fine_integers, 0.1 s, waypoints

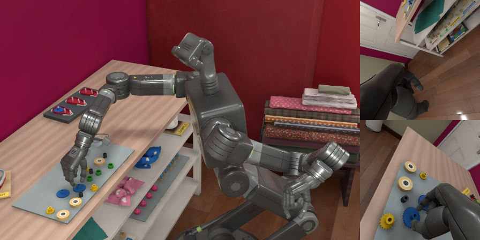R 561 93 859, -1 0 -100, 74 67 -1, 10, tips 15 29 124, 16 64 125, 6 44 74, -10 40 66, -22 39 59. L -121 465 921, 11 39 -91, -97 26 0, 12, tips 15 -27 124, 16 -65 126, 7 -44 74, -10 -40 66, -21 -39 59. Base. Camera 401 1533 1941, -13 -85 -51, -99 16 -1
56069,9331,85911,-12739,-28686,93,1018,1518,2882,12429,1581,6445,12550,610,4356,7410,-998,3997,6593,-2155,3929,5938,-12087,46486,92055,-16978,22087,3620,1192,1467,-2750,12417,1567,-6512,12588,669,-4372,7383,-973,-4009,6581,-2144,-3891,5928,0,0,0

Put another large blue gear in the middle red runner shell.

56061,9325,85241,-12571,-28808,-50,1124,1523,2792,12449,1563,6535,12564,606,4354,7426,-1003,4010,6622,-2130,3931,5970,-12064,46469,92086,-16976,22083,3626,1100,1478,-2754,12413,1560,-6515,12590,664,-4365,7322,-974,-4009,6589,-2079,-3896,5870,3,2,6
